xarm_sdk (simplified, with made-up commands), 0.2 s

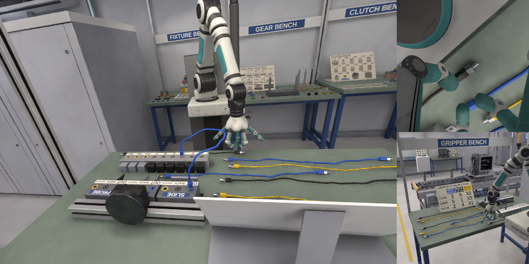R 388 150 50, 0 0 -100, 99 -15 0, 30, tips 0 -22 131, 112 -36 130, 14 19 132, -14 19 132, -112 -36 130. Base. Camera 1152 87 473, -90 -14 -41, -10 99 -11
arm.set_servo_cartesian([388.2, 150.1, 49.5, -179.9, 0.2, 81.3])
arm.set_gripper_position(160)
arm.move_thumb(0.0, -22.2, 131.5)
arm.move_index(111.8, -36.4, 129.9)
arm.move_middle(13.7, 18.6, 132.0)
arm.move_ring(-13.9, 18.8, 131.9)
arm.move_little(-112.0, -36.4, 129.8)
base.move(0.0, 0.0, 0.0)

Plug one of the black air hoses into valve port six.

arm.set_servo_cartesian([386.2, 152.6, 19.7, -179.9, 0.3, 84.3])
arm.set_gripper_position(158)
arm.move_thumb(0.0, -22.5, 132.5)
arm.move_index(113.4, -36.4, 129.4)
arm.move_middle(13.1, 18.3, 132.6)
arm.move_ring(-13.3, 18.4, 132.6)
arm.move_little(-113.0, -36.4, 128.8)
base.move(0.0, 0.1, 0.0)
